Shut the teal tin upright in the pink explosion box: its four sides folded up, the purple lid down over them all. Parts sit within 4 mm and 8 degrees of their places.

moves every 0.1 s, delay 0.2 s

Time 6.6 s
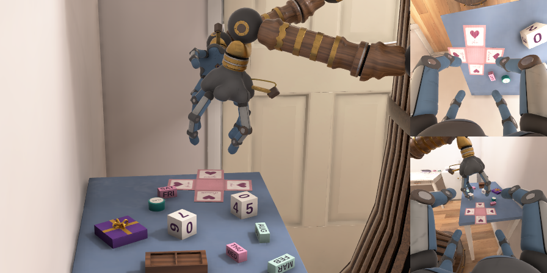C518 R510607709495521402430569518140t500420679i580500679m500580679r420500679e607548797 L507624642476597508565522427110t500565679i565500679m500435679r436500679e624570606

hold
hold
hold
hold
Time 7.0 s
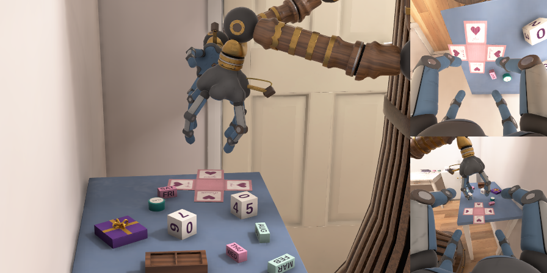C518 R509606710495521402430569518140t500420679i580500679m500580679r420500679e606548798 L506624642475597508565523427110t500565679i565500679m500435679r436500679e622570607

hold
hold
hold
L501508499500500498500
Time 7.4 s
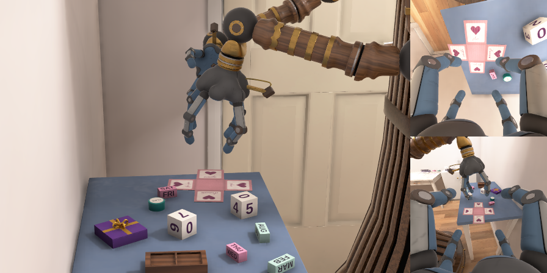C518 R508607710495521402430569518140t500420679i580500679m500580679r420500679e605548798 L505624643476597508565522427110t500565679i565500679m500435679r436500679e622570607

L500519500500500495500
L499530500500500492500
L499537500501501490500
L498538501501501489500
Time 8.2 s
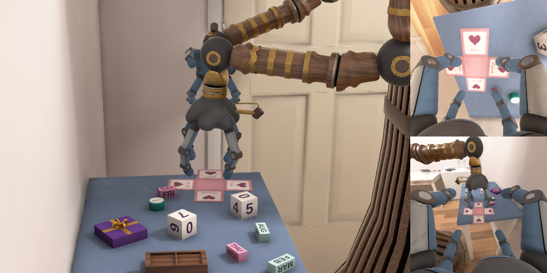C518 R509607710495521402430569518140t500420679i580500679m500580679r420500679e605548798 L505645644495600508567509427110t500565679i565500679m500435679r436500679e609571610

L501513499
L501507499
L501502499
Lr499500500
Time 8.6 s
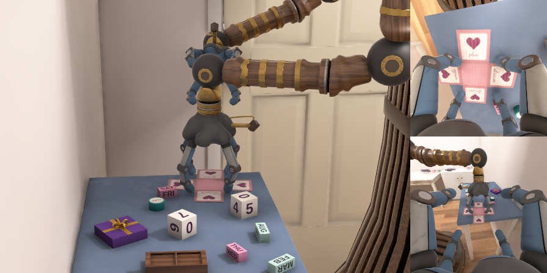C518 R509607710495521402430569518140t500420679i580500679m500580679r420500679e605548798 L505653644500600509568506427110t500565679i565500679m500435679r436500679e605571610

hold
Lt500497500i497500500m500503500r503500500
L501501498t500492500i492500500m500508500r508500500
L502501496t500488500i488500500m500512500r512500500
L502501496t500488500i488500500m500512500r512500500
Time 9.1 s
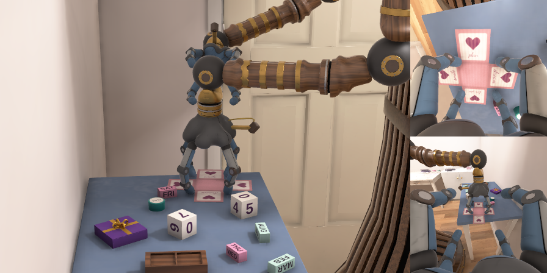C518 R509607710495521402430569518140t500420679i580500679m500580679r420500679e605548798 L505654644500600509568507427110t500565679i565500679m500436679r436500679e605571610

L502501496t500488500i488500500m500512500r512500500
L501501496t500499500i493500500m500507500r501500500
L501501496t500497499i498500499m500502499r505502499
Lt500495498i496500498m500504498r509503497
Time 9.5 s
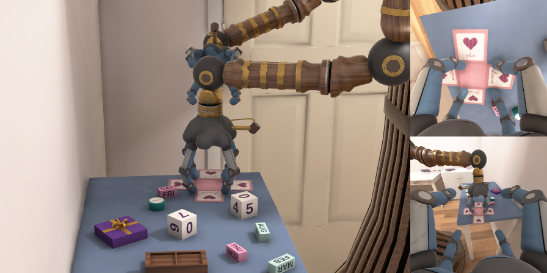C518 R509607710495521402430569518140t500420679i580500679m500580679r420500679e605548798 L505654643500600509568506427085t500554679i551500679m500449679r446498679e605571610

L502501497499500500500t500492497i494500497m500507497r512503496
L502502499495500500500
L502503502490500501500t500493498m500504499r511505497
L501501503487500501500
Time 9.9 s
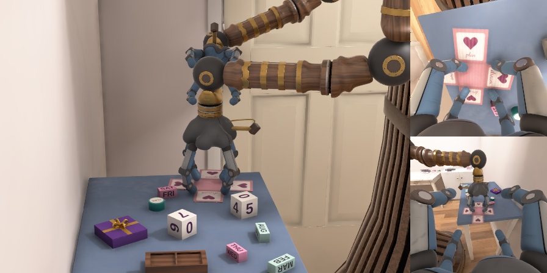C518 R509607710495521402430569518140t500420679i580500679m500580679r420500679e605548798 L505654642500600508568506427078t500552679i546500677m500455677r448495678e606571610

L501498503487500501500
L501497503488500501500
L501497503488500500500
L501498503487500500500
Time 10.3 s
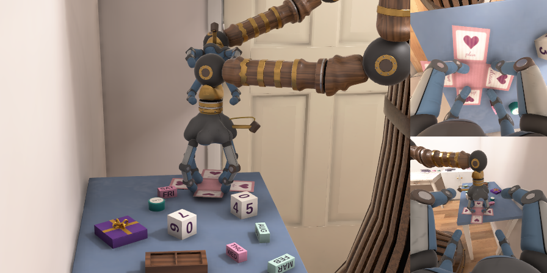C518 R509607710495521402430569518140t500420679i580500679m500580679r420500679e605548798 L506655642499600490568494427074t500552678i542500676m500459676r449493678e603571611

L500499502487500501500
L501499503487500501500
L501499502489500500500
L502500498500500499500
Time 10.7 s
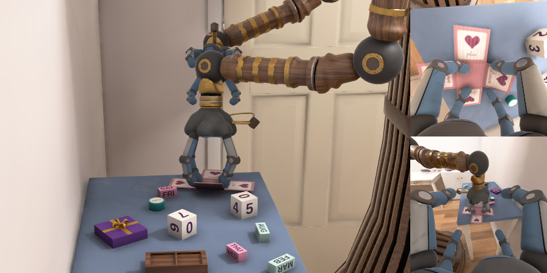C518 R509607710495521402430569518140t500420679i580500679m500580679r420500679e605548798 L506653643498596472568481429072t500552678i541501675m499460675r450493678e598571614

L502501494512500499500
L501500492518500499500
L502499492518500499500
L505498496511500500500
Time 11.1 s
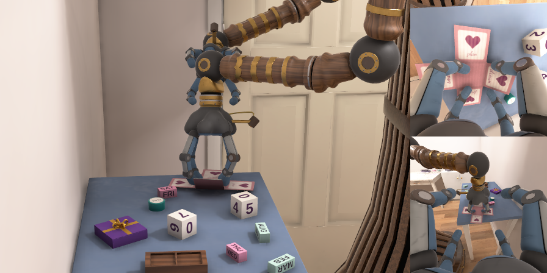C518 R509607710495521402430569518140t500420679i580500679m500580679r420500679e605548798 L506653643499596472568481429073t500552678i541501675m500460676r450493678e598571614

L507499499
hold
L502500500500500500500
hold
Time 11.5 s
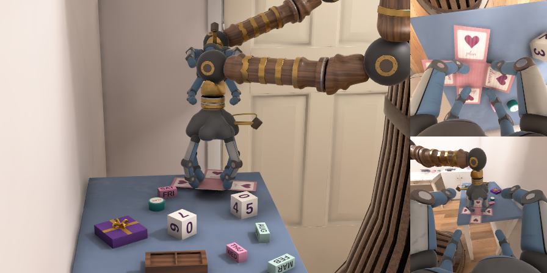C518 R509607710495521402430569518140t500420679i580500679m500580679r420500679e605548798 L507653642499599489568493427074t500552678i542500675m500459676r450493678e604571611

hold
hold
hold
L501498499t500495499i502500501m500497501r506504499
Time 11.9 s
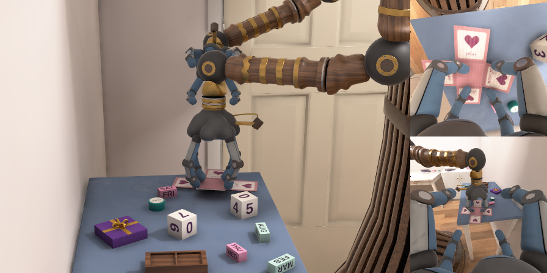C518 R509607710495521402430569518140t500420679i580500679m500580679r420500679e605548798 L508653643499599489568492427074t500552678i542500675m500459676r450493678e604571611

L501497499t500502500i511500502m500489502r498504500
L501495499t500510500i519500503m500480502r488504501
L500493500t500512500i520500502m500479502r485504501
L499488502t500511500r487505501
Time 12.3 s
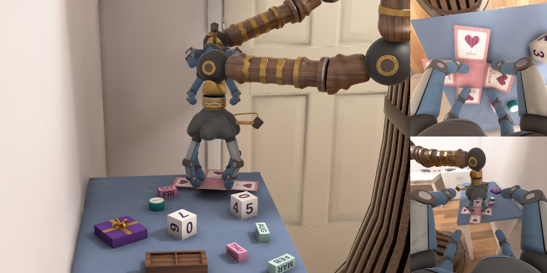C518 R509607710495521402430569518140t500420679i580500679m500580679r420500679e605548798 L508653642499599489568492427077t500553679i544500676m500456677r450493678e604571611

L497484503501500499500t500505500
L494489505504500496500
L492496506507500494500
L493499505507500494500
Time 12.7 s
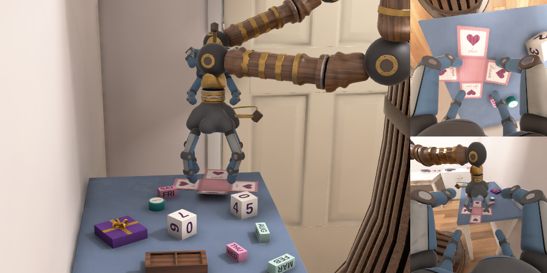C518 R509607710495521402430569518140t500420679i580500679m500580679r420500679e605548798 L507648643500599490568493427109t500565678i563500678m500436679r436499679e604571611

L495499503506500496500
L498500501
L501500500501500499500
hold
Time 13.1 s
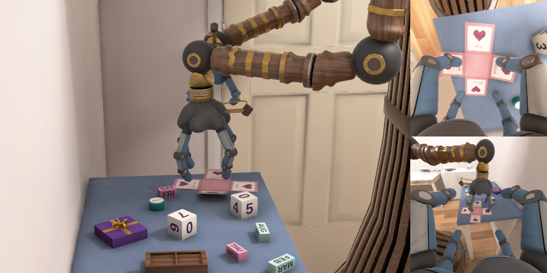C518 R508607710495521402430569518140t500420679i580500679m500580679r420500679e605548798 L504647646508600499567494426110t500565678i564500678m500435679r435500679e597571612

L501499499
hold
hold
L500500499
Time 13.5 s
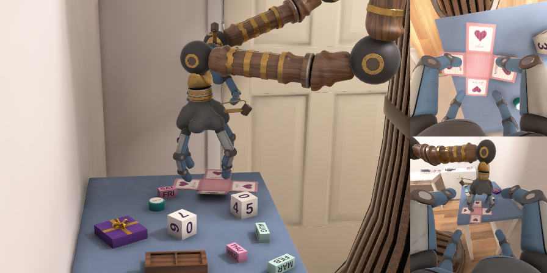C518 R509607710495521402430569518140t500420679i580500679m500580679r420500679e605548798 L504647647509600500567494426110t500565678i564500678m500435679r435500679e596571612

L500501499
hold
hold
hold
L503504500500502500500
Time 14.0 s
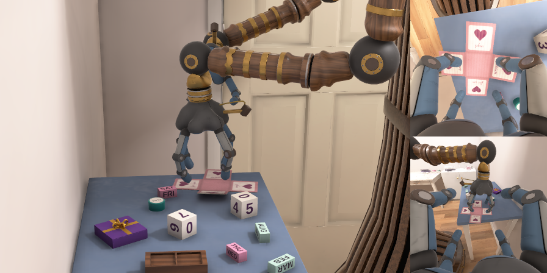C518 R509607710495521402430569518140t500420679i580500679m500580679r420500679e605548798 L503647646509600500567494426110t500565678i564500678m500435679r435500679e596571613

L505508501500505500500
L505510501500505500500
L504511500500503501500
L503511499500502501500
L502510499
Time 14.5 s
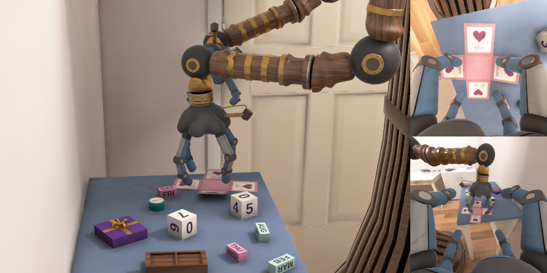C518 R509607710495521402430569518140t500420679i580500679m500580679r420500679e605548798 L505650647509600499563494423110t500565678i564500678m500435679r435500679e596571613

L501506499
hold
Lr500499500
hold
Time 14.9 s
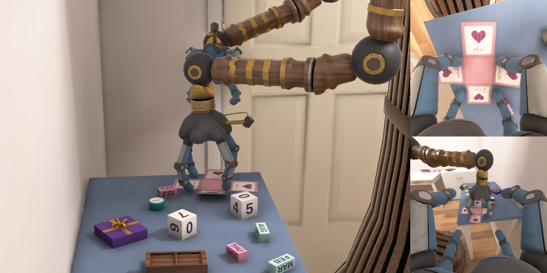C518 R509607710495521402430569518140t500420679i580500679m500580679r420500679e605548798 L505654647508600499562494422110t500565678i564500678m500436679r435501679e597571612

L501501499t500498500i498500500m500502500r503499500
L500501499t500492500i492500500m500508500r508499500
L499502499t500488500i488500500m500512500r512499500
L499501499t500488500i489500500m499512500r512499500
L499501499t500489500i489500500m499511500r511499500
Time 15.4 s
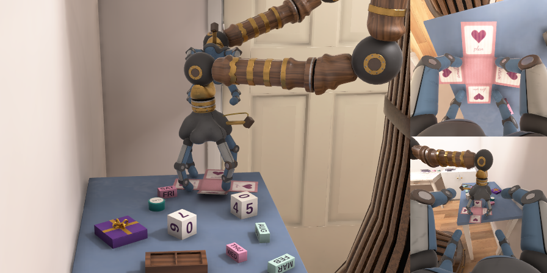C518 R509607710495521402430569518140t500420679i580500679m500580679r420500679e605548798 L505654647507600499562495422106t500563679i562500678m501437678r437501679e597571612

L499501499m499500500r500499500
L500501499t500500499i498500500m498504499r504498499
Lt500500499i496500498m497508498r508497498
L500502499t500498498i494500497m497511497r511498497
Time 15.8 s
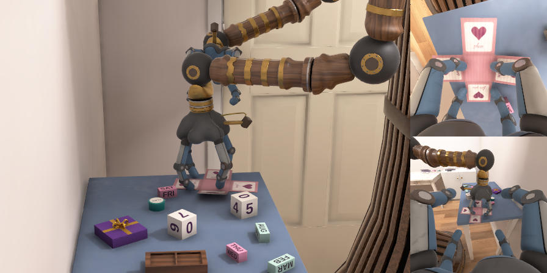C518 R509607710495521402430569518140t500420679i580500679m500580679r420500679e605548798 L504654647507600499562495422083t500548679i549500678m503446679r446503679e596571613

L502503499501500505500t500496499
L505504499502500510500
L507502498502500512500t500499500i499500500
L506499498501500513500
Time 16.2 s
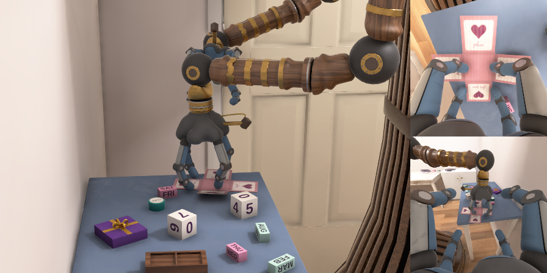C518 R509607710495521402430569518140t500420679i580500679m500580679r420500679e605548798 L503655647504600500562497421080t500547677i544500676m504448678r447505678e597571612

L506499499502499513500
L505500499502499513500r509495498
L505500499502500513500
L505500499502500514500
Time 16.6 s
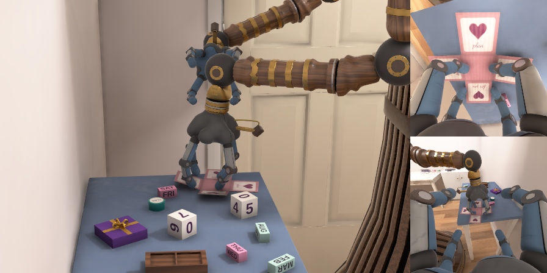C518 R509607710495521402430569518140t500420679i580500679m500580679r420500679e605548798 L504654647486599501561510422078t500545676i543500676m505448678r448505678e611571610

L505500499503500514500
L505500499503500513500
L504501499502499509500t500499501i496500500m495512498r511495498
Lt500498501i495500499m499507499
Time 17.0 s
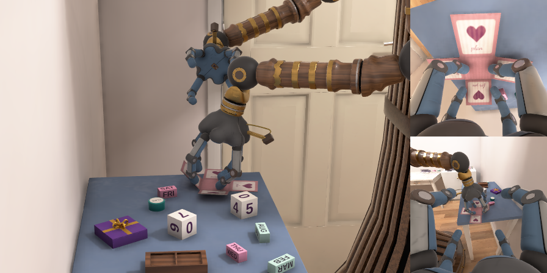C518 R509607710495521402430569518140t500420679i580500679m500580679r420500679e605548798 L505653647468595503558522422074t500543675i542500676m505449678r451505677e623570607

Lm500506499
Lt500498501i495500500m500505500r504500500
Lt500498501i496500500m500504500r504500500
Li496500500m500504500r504500500
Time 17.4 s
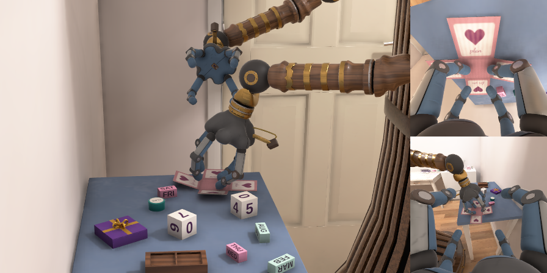C518 R509607710495521402430569518140t500420679i580500679m500580679r420500679e605548798 L506653647462592504557527422059t500539675i538500675m500461675r461500675e628569606

Lt500498501i496500500m500504500r504500500
Lt500509504i509500503m500492503r492500503
L499500500500500495500t500511505i510500504
L497499500500500489500t500513505i509500503r492500503
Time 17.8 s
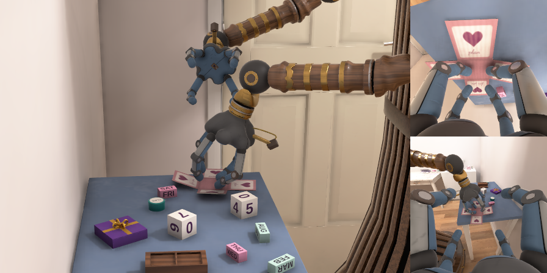C518 R509607710495521402430569518140t500420679i580500679m500580679r420500679e605548798 L506653647461592504557527422051t500536675i534500675m500465675r465500675e628569606

L497500499500500491500t500512504i505500502
Lt500510503i503500501m500499501
L502501498i501500500
Lt500508503
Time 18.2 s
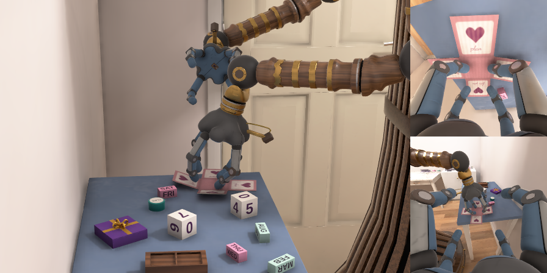C518 R509607710495521402430569518140t500420679i580500679m500580679r420500679e605548798 L505652647471596503559521422066t500542679i543500679m500457678r457500679e621570607

L501499499
Lt500507502
hold
Lt500504500
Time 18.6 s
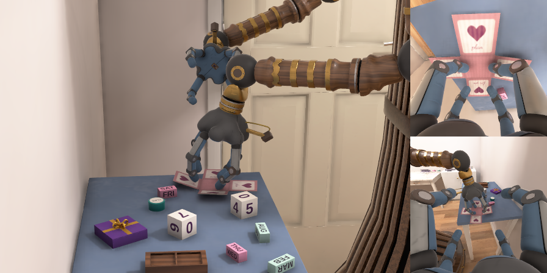C518 R509607710495521402430569518140t500420679i580500679m500580679r420500679e605548798 L505652647472596503559520422070t500546680i544500679m500457679r456500679e621570607

Lt500503500
L501500498500500499500t500507500i505500500m500495500r495500500
L501496498500500495500t500513500i510500500m500490500r490500500
L500492499500500491500t500519499i515500500m500485500r485500500
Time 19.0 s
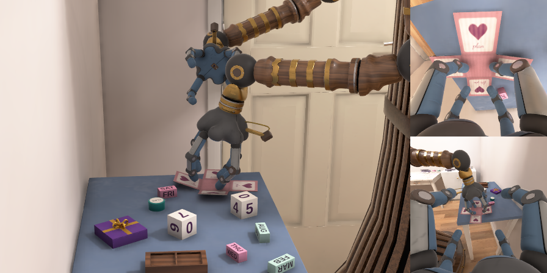C518 R509607710495521402430569518140t500420679i580500679m500580679r420500679e605548798 L505652648472596503559520422071t500547680i544500679m500457679r456500679e621570607

L499490500499500488500i517500500m500482500r483500500
L500490501498500489500t500506499i513500500r487500500
L504492503498499492500
L508495505497499495500
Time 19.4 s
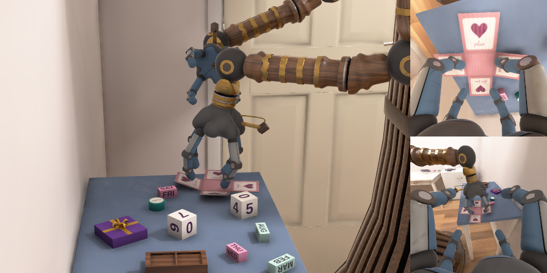C518 R509607710495521402430569518140t500420679i580500679m500580679r420500679e605548798 L505649647483599502561512422103t500565679i557500679m500443679r443500679e614571609

L509497507495499495500t500499500
L508499507494499494500
L505500505495499494500
L504501503497499496500
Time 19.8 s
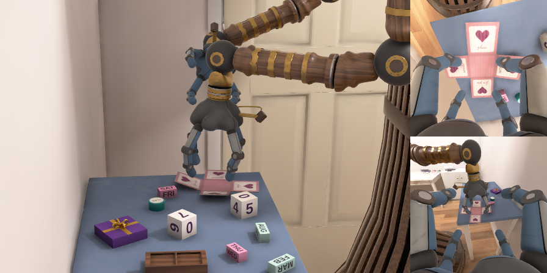C518 R509607710495521402430569518140t500420679i580500679m500580679r420500679e605548798 L508647650493600497563502422111t500566679i565500679m500435679r435500679e608571610

hold
hold
hold
hold
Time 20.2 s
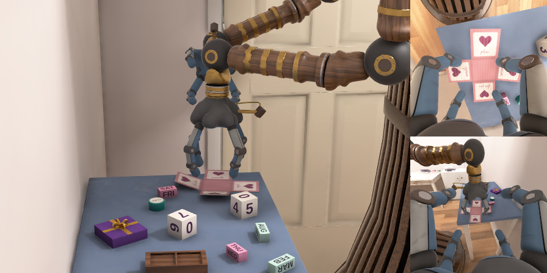C518 R509607710495521402430569518140t500420679i580500679m500580679r420500679e605548798 L509648651499600491564494423111t500565679i565500679m500435679r435500679e604571612

L502507497
L503515496500499500500
L503517496
L502514498
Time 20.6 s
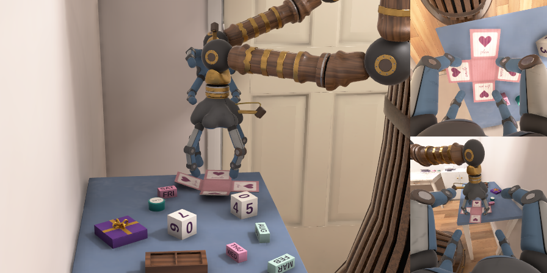C518 R509607710495521402430569518140t500420679i580500679m500580679r420500679e605548798 L510649651499600491564494423111t500565679i565500679m500435679r435500679e604571612

L502508499
hold
Lm501499500
L501503499
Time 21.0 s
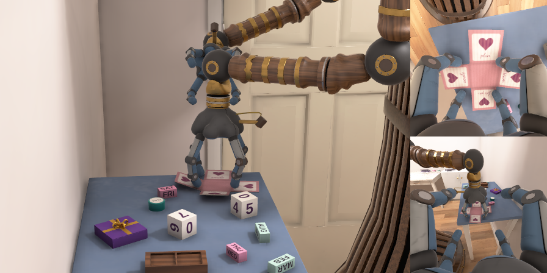C518 R509607710495521402430569518140t500420679i580500679m500580679r420500679e605548798 L510654650499600492565494424110t500565679i564501678m499436679r435500679e604571612

Lt500497500i498500501m501502500r503500500
L502503500t500492500i492499501m501508501r509500500
L502503501t500488500i488499501m501512501r512500500
L502503501t500488500i488499500m501512500r512500500
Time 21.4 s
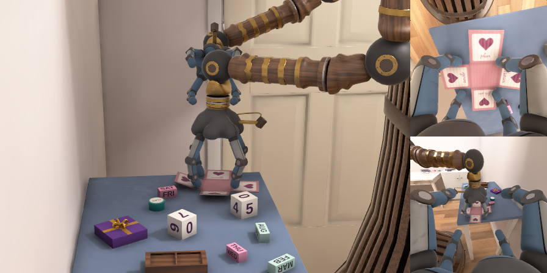C518 R509607710495521402430569518140t500420679i580500679m500580679r420500679e605548798 L510654650499600493565495424109t500565679i564501678m499436678r436500679e604571612

L502503501t500488500i488499500m501512500r513500500
L501503501t500490500i488499500m500512500r511500500
L501502501t500495500i500499500m501500500r506500500
Lt500500499i498497499m502502499r502500499
